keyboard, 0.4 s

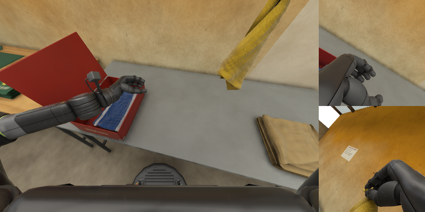R 310 29 389, -58 57 58, -40 -82 40, 0, tips 16 43 124, 22 55 127, 2 53 125, -13 47 122, -28 49 109. L -74 319 351, 91 34 24, 25 0 -97, 42, tips 15 -18 125, 21 -75 126, 4 -75 125, -13 -76 122, -28 -78 109. Base. Head 0 52. Camera 600, 0 80 60, 100 0 0

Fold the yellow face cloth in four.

R> s1 L> s1 B -14 -33 -10.2
